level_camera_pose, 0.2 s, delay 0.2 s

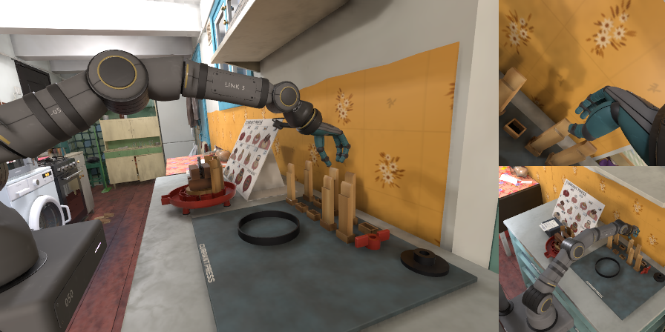R 207 127 602, 21 98 7, 93 -22 31, 20, tips 13 23 105, 17 56 105, 4 56 105. Base. Camera 282, -2 20 98, 100 8 0
R552532401521598507593478531020t500500500i500500500m500500500 B500500500

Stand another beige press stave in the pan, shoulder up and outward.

R552533401521597507592478531020t500500499
